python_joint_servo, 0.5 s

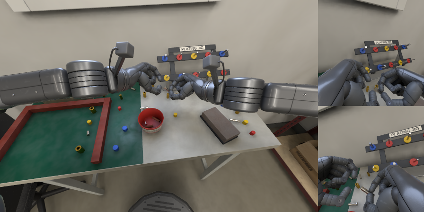R joints 111 44 -101 125 45 -38 126, 480 18 103, -1 79 -61, 100 1 0, 0, tips 19 36 106, 19 53 108, 7 45 63, -10 43 56, -22 41 51. L joints 104 54 -84 132 50 -53 114, 480 44 135, 14 -72 -68, -99 -10 -9, 11, tips 17 -29 106, 18 -66 108, 6 -43 74, -10 -40 66, -21 -39 60. Torso joints 180. Base. Camera 161 10 406, 64 9 -76, 12 -99 -2
right.servo_j([1.937, 0.776, -1.758, 2.185, 0.781, -0.664, 2.200])
right.gripper.move(0.000)
right.move_thumb(0.019, 0.036, 0.106)
right.move_index(0.019, 0.053, 0.108)
right.move_middle(0.007, 0.045, 0.063)
right.move_ring(-0.010, 0.043, 0.056)
right.move_little(-0.022, 0.041, 0.051)
left.servo_j([1.815, 0.936, -1.475, 2.296, 0.880, -0.921, 1.985])
left.gripper.move(0.011)
left.move_thumb(0.017, -0.029, 0.106)
left.move_index(0.018, -0.066, 0.108)
left.move_middle(0.006, -0.043, 0.074)
left.move_ring(-0.010, -0.040, 0.066)
left.move_little(-0.021, -0.039, 0.060)
torso.move(0.180)
base.move(0.000, 0.000, 0.000)

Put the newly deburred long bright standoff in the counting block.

right.servo_j([1.931, 0.777, -1.755, 2.186, 0.770, -0.666, 2.206])
right.move_thumb(0.019, 0.041, 0.105)
right.move_index(0.020, 0.046, 0.103)
right.move_ring(-0.011, 0.042, 0.056)
right.move_little(-0.022, 0.041, 0.050)
left.servo_j([1.814, 0.928, -1.490, 2.237, 0.992, -0.847, 1.883])
left.move_index(0.017, -0.065, 0.108)
left.move_middle(0.006, -0.043, 0.073)
